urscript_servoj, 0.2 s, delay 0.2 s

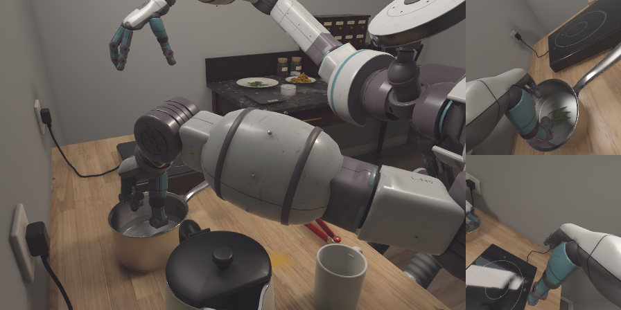R joints 14 128 37 99 107 -62 33, 741 -368 322, 0 0 -100, 100 0 0, 119, tips 21 -14 152, 30 130 154, 6 130 155. L joints 126 33 -82 84 98 -62 -23, 858 13 82, 11 2 -99, -34 94 -2, 33, tips 23 -21 138, 23 -95 140, 9 -54 92. Torso joints 318. Camera 937 610 489, -38 -82 -43, -90 43 -1
servoj([0.2386, 2.2260, 0.6448, 1.7282, 1.8636, -1.0856, 0.5827]) # right
rq_move(0) # right
set_thumb([0.021, -0.014, 0.152]) # right
set_index([0.030, 0.130, 0.154]) # right
set_middle([0.006, 0.130, 0.155]) # right
servoj([2.2011, 0.5714, -1.4253, 1.4601, 1.7174, -1.0776, -0.3960]) # left
rq_move(184) # left
set_thumb([0.023, -0.021, 0.138]) # left
set_index([0.023, -0.095, 0.140]) # left
set_middle([0.009, -0.054, 0.092]) # left
set_torso([0.318])

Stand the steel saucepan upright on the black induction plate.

servoj([0.2467, 2.2297, 0.6497, 1.7232, 1.8692, -1.0940, 0.5802]) # right
servoj([2.2347, 0.6206, -1.3808, 1.5433, 1.7841, -1.0473, -0.3287]) # left
rq_move(183) # left
set_thumb([0.023, -0.022, 0.138]) # left
set_index([0.024, -0.095, 0.140]) # left
set_middle([0.009, -0.054, 0.093]) # left
set_torso([0.312])
